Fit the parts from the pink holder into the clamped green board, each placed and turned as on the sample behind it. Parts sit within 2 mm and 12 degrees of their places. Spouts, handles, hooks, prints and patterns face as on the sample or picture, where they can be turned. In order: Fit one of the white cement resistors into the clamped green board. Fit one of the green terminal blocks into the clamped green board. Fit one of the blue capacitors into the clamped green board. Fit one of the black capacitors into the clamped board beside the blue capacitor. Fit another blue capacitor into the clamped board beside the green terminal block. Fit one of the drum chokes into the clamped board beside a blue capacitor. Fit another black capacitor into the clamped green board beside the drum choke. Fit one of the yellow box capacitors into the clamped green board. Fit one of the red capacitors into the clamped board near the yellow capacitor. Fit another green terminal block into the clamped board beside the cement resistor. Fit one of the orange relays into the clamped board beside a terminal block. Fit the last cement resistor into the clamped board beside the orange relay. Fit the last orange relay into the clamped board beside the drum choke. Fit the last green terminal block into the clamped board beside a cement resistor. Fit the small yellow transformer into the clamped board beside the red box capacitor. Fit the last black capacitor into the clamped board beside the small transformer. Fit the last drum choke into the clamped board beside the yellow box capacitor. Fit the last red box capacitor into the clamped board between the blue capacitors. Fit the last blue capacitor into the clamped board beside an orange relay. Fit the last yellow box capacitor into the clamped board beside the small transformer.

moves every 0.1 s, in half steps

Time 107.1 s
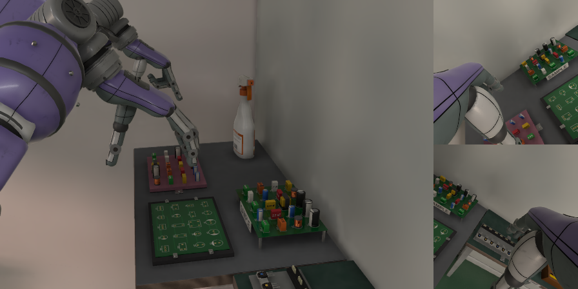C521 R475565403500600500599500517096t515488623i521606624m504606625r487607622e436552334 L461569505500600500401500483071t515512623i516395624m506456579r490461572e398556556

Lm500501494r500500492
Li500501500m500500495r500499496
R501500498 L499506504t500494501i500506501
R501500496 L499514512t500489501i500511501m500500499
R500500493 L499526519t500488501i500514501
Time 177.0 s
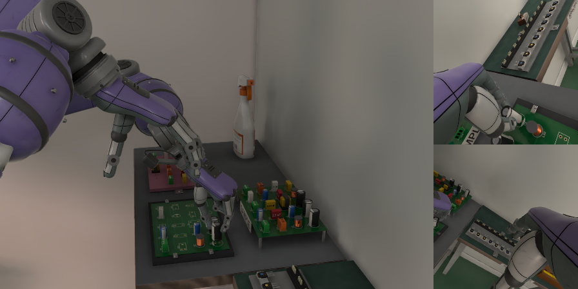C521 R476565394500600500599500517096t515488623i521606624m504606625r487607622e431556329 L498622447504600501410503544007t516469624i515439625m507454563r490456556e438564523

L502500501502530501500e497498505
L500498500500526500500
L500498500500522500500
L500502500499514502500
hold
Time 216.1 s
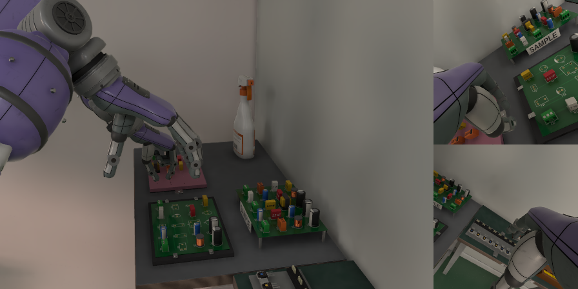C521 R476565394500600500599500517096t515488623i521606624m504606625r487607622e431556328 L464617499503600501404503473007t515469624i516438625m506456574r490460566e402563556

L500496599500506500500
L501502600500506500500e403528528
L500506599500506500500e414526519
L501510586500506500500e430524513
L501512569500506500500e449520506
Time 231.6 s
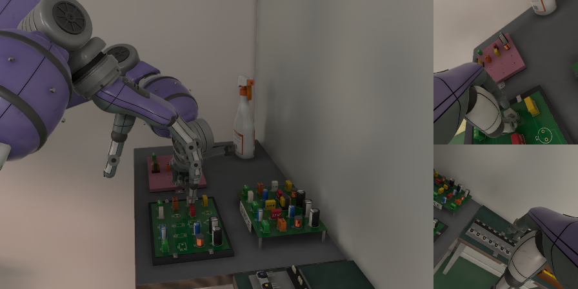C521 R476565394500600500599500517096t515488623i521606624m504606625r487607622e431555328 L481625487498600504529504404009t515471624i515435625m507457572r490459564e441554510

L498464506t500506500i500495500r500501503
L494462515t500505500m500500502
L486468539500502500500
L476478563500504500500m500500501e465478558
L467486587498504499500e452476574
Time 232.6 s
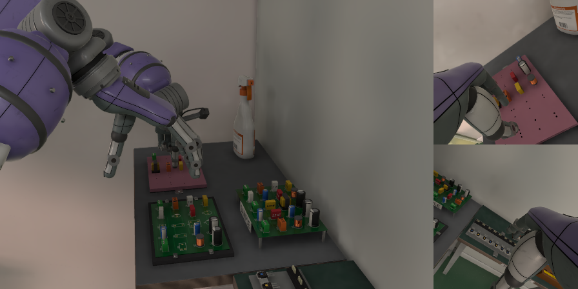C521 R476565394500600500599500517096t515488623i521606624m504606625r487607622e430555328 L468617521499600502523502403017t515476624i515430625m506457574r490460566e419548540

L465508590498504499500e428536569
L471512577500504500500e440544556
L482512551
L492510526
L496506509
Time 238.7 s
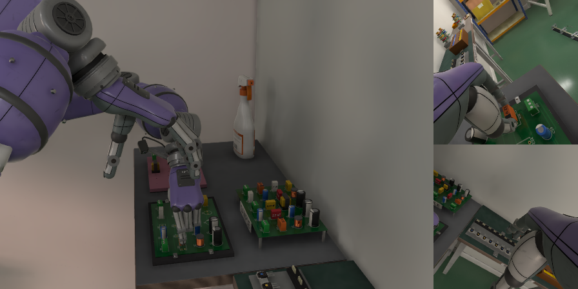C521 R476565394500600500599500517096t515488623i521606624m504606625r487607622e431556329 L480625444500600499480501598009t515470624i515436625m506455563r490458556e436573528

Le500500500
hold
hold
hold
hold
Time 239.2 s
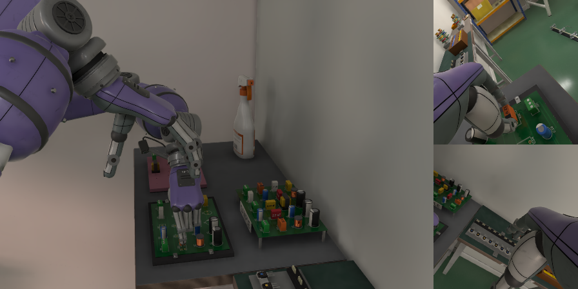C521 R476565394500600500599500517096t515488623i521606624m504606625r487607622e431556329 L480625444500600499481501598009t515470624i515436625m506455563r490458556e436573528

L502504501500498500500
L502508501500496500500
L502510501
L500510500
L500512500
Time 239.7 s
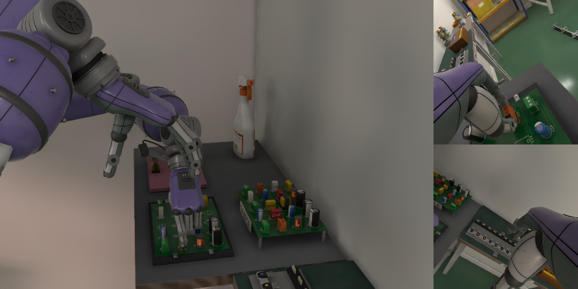C521 R476565394500600500599500517096t515488623i521606624m504606625r487607622e431556329 L481627444500600499479501598009t515470624i515436625m506455563r490458556e436573528

L500512500
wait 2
L500502500t501488497i502512496r500499500
L500500500t501496499i501504499
Lt500501500i500499500r500501500
Lt500501500i500499500r500501500
Lt500502500i500498500
Lt500502500i500498500
Lt500506500i500494500m500500502r500500502
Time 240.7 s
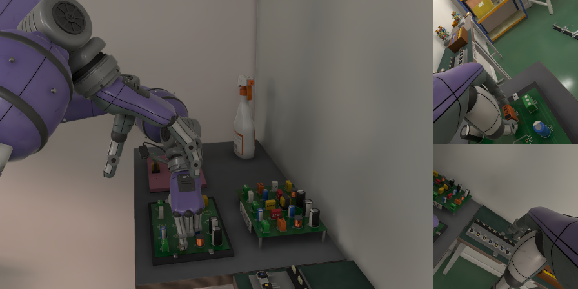C521 R476565394500600500599500517096t515488623i521606624m504606625r487607622e431556329 L481628444500600499479501598014t515474624i515433625m506455563r490458556e436574528

Lt500504500i500495500m500501506r500501505
Lt500503500m500502507r500502506
L500498500m500501507r500501506
L500488500m500500505r500500505
L500474500t500497500i500503500m500499504r500500504
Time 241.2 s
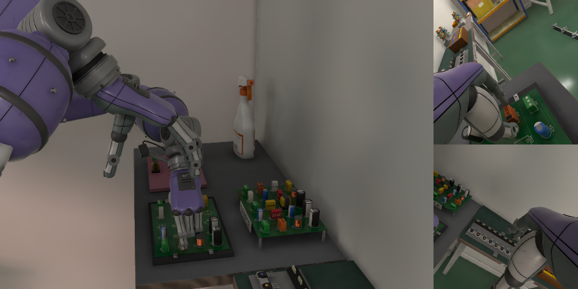C521 R476565394500600500599500517096t515488623i521606624m504606625r487607622e431556329 L481626444500600499479501598019t515477624i515428625m507457573r490460565e436574528

L498462503500498500500t500496500i500505500
L497458508500496500500t500496500i500505500e493472507
L493464527500490500500t500496500i500505500
L486472549500482500500t500497500i500504500
L479484573500470500500t500499500i500502500
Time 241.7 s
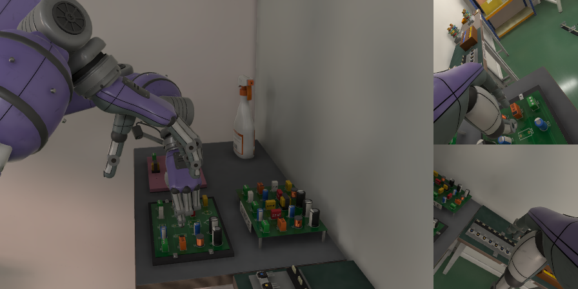C521 R476565394500600500599500517096t515488623i521606624m504606625r487607622e431556328 L479617451500600499469501595010t515471624i515435626m507456574r490460566e432568533

L475490592500464500500t501494499i501507498m500500499r500500499e426482575
L472496600500462500500t500501500i500502500m499500500r499500500
L471498602500460500500t500495499i500506499m500500499r500500499
L469502605500458500500t499501501i499497501m500500501r500500501
L471500606500458500500
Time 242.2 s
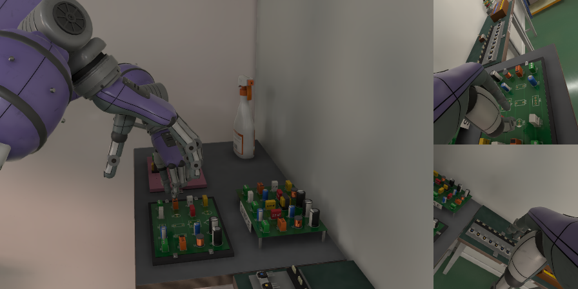C521 R476565394500600500599500517096t515488623i521606624m504606625r487607622e430555328 L471617478502600499437502578006t515469624i515439625m506456574r490460566e410567552

L470500603500460500500
L471500602500460500500
L471500602500460500500r500500499
L472500604500458500500
L471500606500458500500
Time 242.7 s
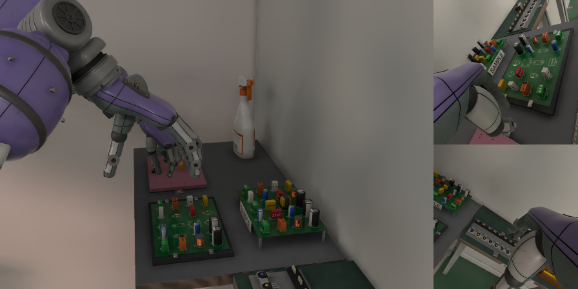C521 R476565394500600500599500517096t515488623i521606624m504606625r487607622e430555328 L463617505503600499413503549008t515470625i515437626m506456575r490460566e384571562

L471500606500460500500
L472500604500460500500
L471500602500460500500
L472500604500458500500e427520496
L472500604501458498500e435522492
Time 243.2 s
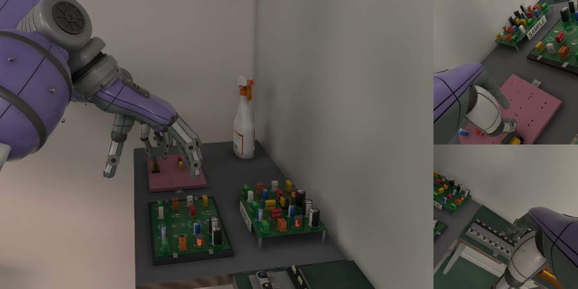C521 R476565394500600500599500517096t515488623i521606624m504606625r487607622e431555328 L456617532503600499401504514008t515470625i515437626m506456575r490460566e362575563

Re503502502 L472502604503458499500e442524492
L471502602500460500500
L475508589500464500500
L479516573502470501500
L486512549503480499500
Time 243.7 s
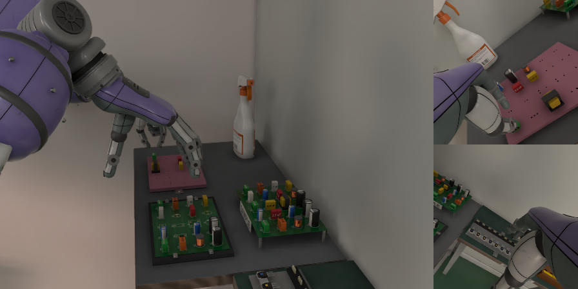C521 R476565394500600500599500517096t515488623i521606624m504606625r487607622e431556328 L449619555504600501402504482008t515470625i515437626m506456575r490460566e350579560

L493508524501490498500
L498506511
hold
hold
hold
L500512500501502503500
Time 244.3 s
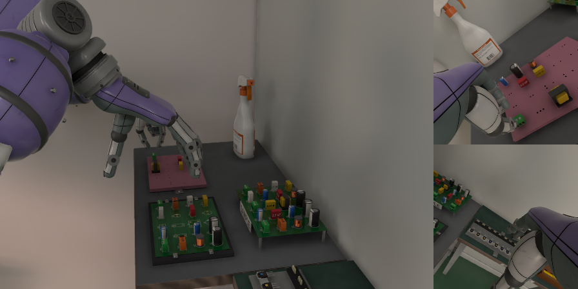C521 R476565394500600500599500517096t515488623i521606624m504606625r487607622e431556328 L449620557504600501402505480008t515470625i515437626m506456575r490460566e348579560

L500524500
L500532500
L500532500
L500524500
L500516500t500496500i500503500
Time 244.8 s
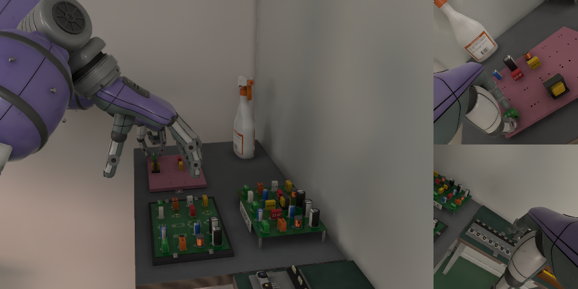C521 R476565394500600500599500517096t515488623i521606624m504606625r487607622e431556329 L449627557503600501402503480008t515470625i515437626m506456575r490460566e348579560

L500510500t500494500i501505500
Lt500494500i501506500
L500502500t500494500i501506500
Lt500497499i500503499m500500499
Lt501490496i501509496m500500498r500500499
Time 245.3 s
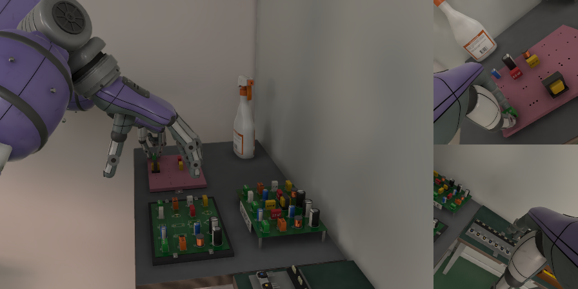C521 R476565394500600500599500517096t515488623i521606624m504606625r487607622e431556329 L449628557503600501402504481001t515465625i516441626m506456575r490460566e348579560

Lt502484494i503515494m500500497r500500497
L500498500t502482493i503517493m500500497
L500488500t502483494m500500497r500500497e499508497
L500474500m500500497r500500497
L500460500m500500497
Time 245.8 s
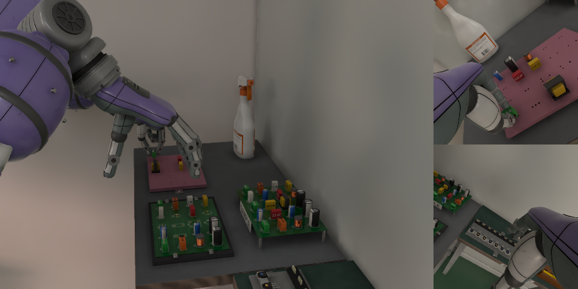C521 R476565394500600500599500517096t515488623i521606624m504606625r487607622e431556329 L448624557503600501402504481000t515464624i516442625m506456570r490460561e348580560

L501452498m500500497r500500497
L505456486
L509464472m500500497r500499497
L517474446
L526484423
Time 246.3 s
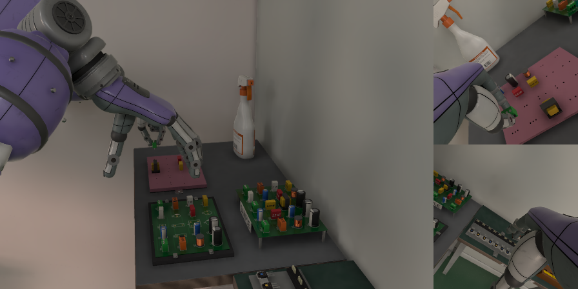C521 R476565394500600500599500517096t515488623i521606624m504606625r487607622e431556329 L451615549503600501402504481000t515464624i516442625m507456566r490459557e352579561

L530492407i503516494m500500497r500499499
L529496401
L529500394
L528500396m500499499r500499499e587476504
Re498498499 L527500394e594470497
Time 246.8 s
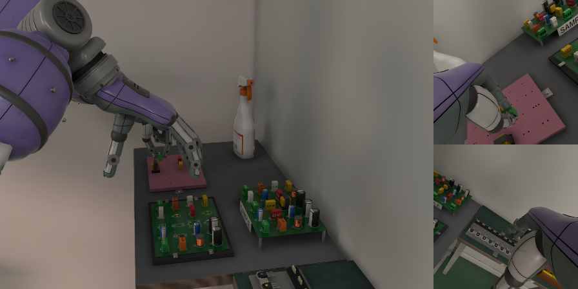C521 R476564394500600500599500517096t515488623i521606624m504606625r487607622e431555328 L459614522503600501402503480000t515464624i517442625m507455563r490457556e370574563

L525500393e602470490
L521500395e606472483
L521500393e610470471
L518500393e612468461
L516500392e615474450
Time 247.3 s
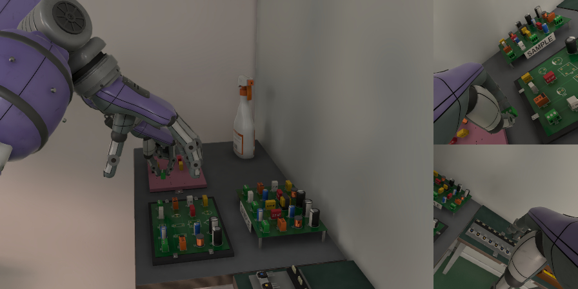C521 R476565394500600500599500517096t515488623i521606624m504606625r487607622e431556329 L464614495503600502402504480000t515464624i517442625m507455563r490457556e399565557

L513500393e610476440
L510502390e608478428
L509506395e598482422
L508510401e586490421
L505516426e563498434
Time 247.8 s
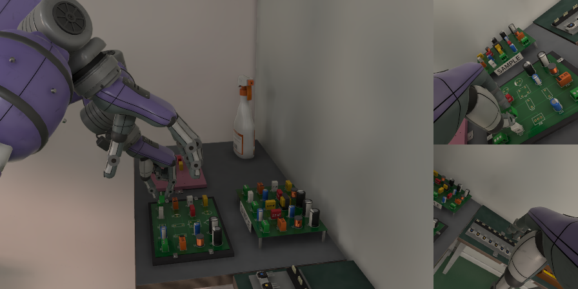C521 R476565394500600500599500517096t515488623i521606624m504606625r487607622e431556329 L467616468503600501402503480000t515464624i517442625m507455563r490457556e426560538

L504524449
L502534472
L501538491
L500534500t503484494
L500526500
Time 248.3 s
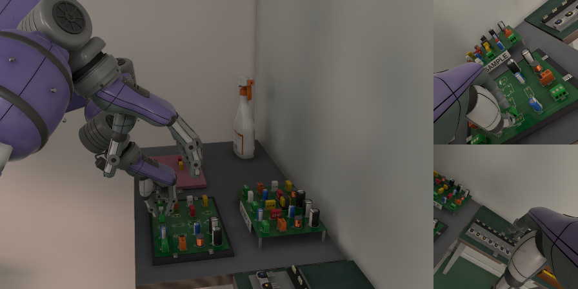C521 R476565394500600500599500517096t515488623i521606624m504606625r487607622e431556329 L467624463503600501402503480000t515463624i517442625m507455563r490457556e432565532

L498514499
L500504500
hold
hold
L500504500501492498500
L499508502501486498500
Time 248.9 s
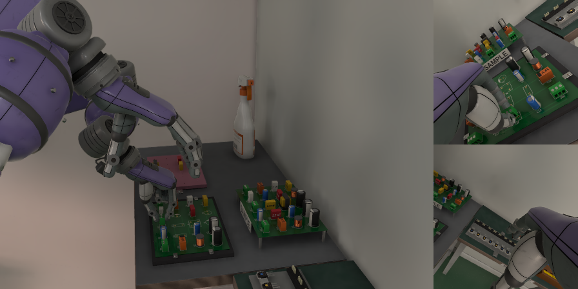C521 R476565394500600500599500517096t515488623i521606624m504606625r487607622e431556329 L467626463504600502403504477000t515463624i517442625m507455563r490457556e433566531

L499512502501488498500
L500512500
L500512500
L500510500
L500506500
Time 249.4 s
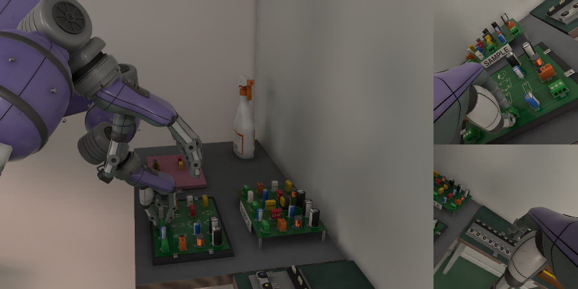C521 R476565394500600500599500517096t515488623i521606624m504606625r487607622e431556329 L467628463505600502404505473000t515463624i517442625m507455563r490457556e435568530

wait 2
L500502500t502492497i501509497
L500500500t500499500i500500501
Lt500501500i500499500
L500500500t500501500i500499500
Lt500502500i500498499
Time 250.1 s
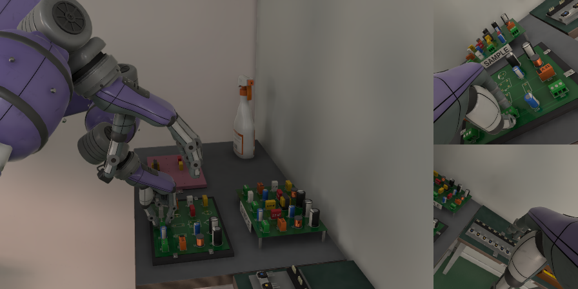C521 R476565394500600500599500517096t515488623i521606624m504606625r487607622e431556329 L467628463504600502404505473003t515465624i516440626m507455563r490457556e435568529

Lt500502500i500497500
Lt500506500i499494500m500502503r500501504
Lt500505500i499496500m500501503r500502506
Lm500501507r500503507
L500498500r500501505
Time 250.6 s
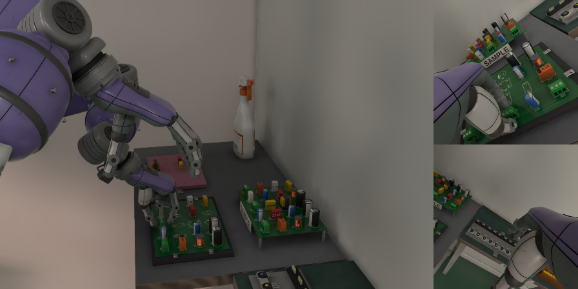C521 R476565394500600500599500517096t515488623i521606624m504606625r487607622e431556329 L467628463504600502404505473010t515471624i516435625m507456567r490459562e435568529

L500486500r500500504e498486499
L500474500t500503500i499498500m500500502e497478498
L499462502i499497500m500500502r500500502e493474503
L499456509t500503500e486472513
L500462529m499500502
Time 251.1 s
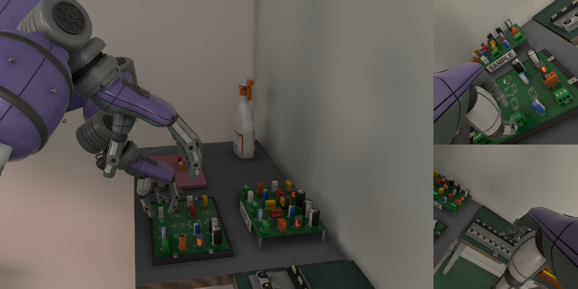C521 R476565394500600500599500517096t515488623i521606624m504606625r487607622e431556328 L467621464504600502404505473014t515474624i515432625m507456572r490460566e433563530

L500470553500502500500m499500502
L496486580501502503500
L493490602501502503500m500500501
L490496610499502502500m500500501e395510588
L488498613499504502500
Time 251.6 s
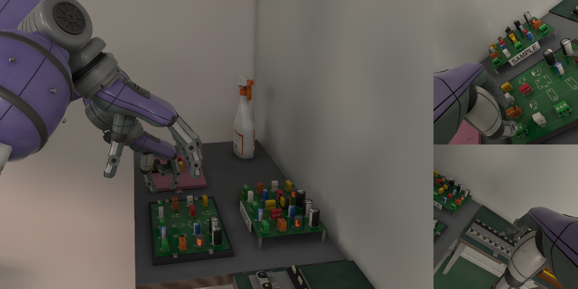C521 R476565394500600500599500517096t515488623i521606624m504606625r487607622e431556328 L466617485503600502403504475015t515475624i515432626m506457574r490460566e414563549

L484500611
L483498610500502500500
L478500609499502502500
L474500608
L471502606501504503500
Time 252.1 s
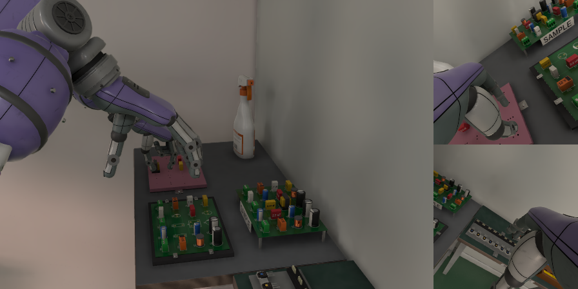C521 R476565394500600500599500517096t515488623i521606624m504606625r487607622e431556328 L461617513502600501403502477015t515475624i515432626m506457574r490460566e382571562

L467504604
L469508595
L472512580500502500500
L481514552
L491512528
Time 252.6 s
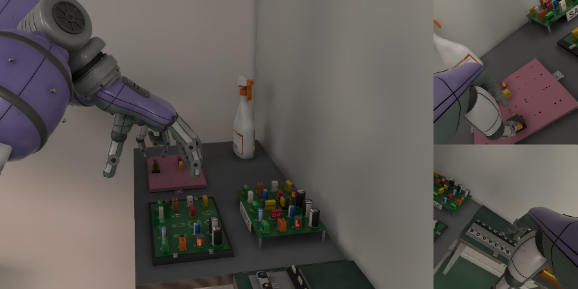C521 R476565394500600500599500517096t515488623i521606624m504606625r487607622e431556328 L453619535501600500402502480015t515475624i515432626m506457574r490460566e360576562

hold
hold
hold
L498510499
L498520499499502502500
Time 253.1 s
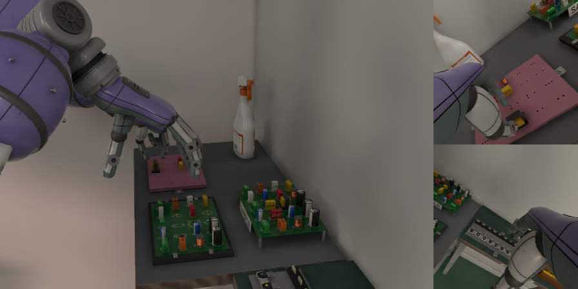C521 R476565394500600500599500517096t515488623i521606624m504606625r487607622e431556328 L453621536501600501402501480015t515475624i515432626m506457574r490460566e359576562

L500526500
L501524498
L501520498
L500514500t500498500i500504500
L500508500t500495500i500506500
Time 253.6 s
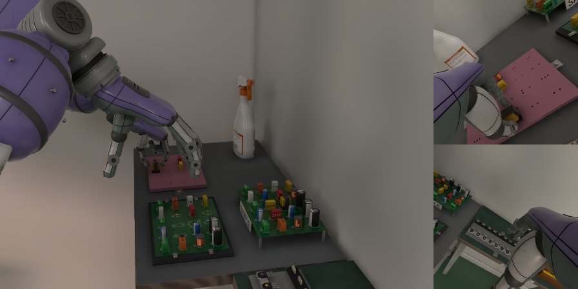C521 R476565394500600500599500517096t515488623i521606624m504606625r487607622e431556328 L453626536501600500402501481014t515474624i515433626m506457574r490460566e359577562

L500504500
Lt500496500i501506500
L500502500t501500500i500503499
Lt501494498i501508497m500500499r500500499
Lt501487496i502514495m500500497r500500497
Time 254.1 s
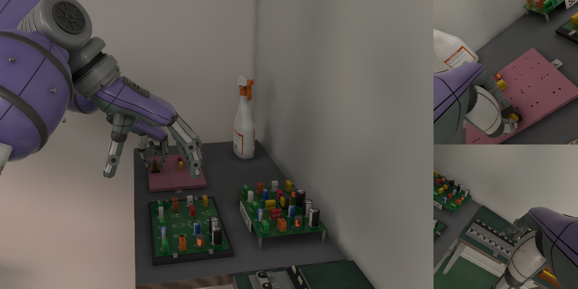C521 R476565394500600500599500517096t515488623i521606624m504606625r487607622e431556328 L453626536501600500402501481009t515471624i515438625m506456574r490460566e359577562

L500498500t501483495i503516495
L500488500m500500497r500500497
L500474500m500500497r500500497
L500458500i502516494m500500497
L502450497t502484495m500500497r500500497
